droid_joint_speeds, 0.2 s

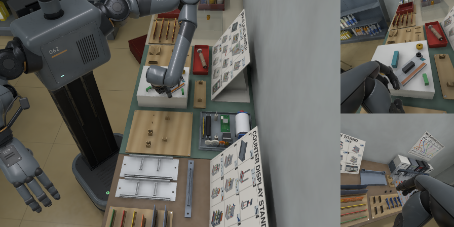R joints 34 71 0 122 69 -98 39, 539 -319 476, 0 0 -100, 100 0 0, 96, tips 17 -13 122, 29 106 123, 6 107 125, -18 107 121. L joints 52 84 -83 128 -103 90 49, 274 296 136, 26 21 -94, 94 -28 20, 9, tips 18 -27 107, 25 -62 108, 6 -44 74, -13 -40 66. Torso joints 735. Base. Camera 1017 -272 1125, -50 39 -77, 65 76 -5

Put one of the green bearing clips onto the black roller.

[0.01, 0.00, 0.00, 0.00, 0.00, 0.00, 0.00, 0.00, 0.000, 0.000, 0.000, 0.000, 0.000, 0.000, 0.000, 0.000, 0.000, 0.000, 0.000, 0.000, -0.28, -0.02, -0.08, 0.15, 0.48, -0.17, 1.28, 0.92, 0.000, -0.006, 0.001, 0.002, -0.005, 0.002, 0.000, 0.000, 0.000, 0.000, 0.000, 0.000, -0.002, 0.000, 0.000, 0.00]
